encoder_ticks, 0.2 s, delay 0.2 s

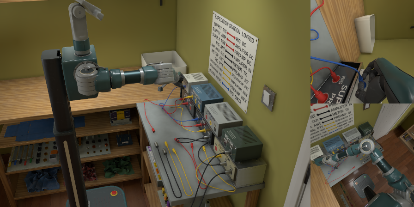R joints 90 1 -119 74 30 -18 22, 634 228 136, 70 7 -71, -5 100 5, 1, tips 19 35 106, 19 57 108, 7 46 63, -10 43 56, -22 42 51. Torso joints 733. Base. Camera 72 -1411 1031, 19 84 -51, 97 -23 -1
3073,2058,700,2889,2392,1843,2293,1,19,35,106,19,57,108,7,46,63,-10,43,56,-22,42,51,733,0,0,2048

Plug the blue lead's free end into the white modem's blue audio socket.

3081,2047,675,2852,2416,1886,2281,0,20,56,92,23,38,94,7,45,62,-11,43,55,-22,42,51,733,0,0,2048
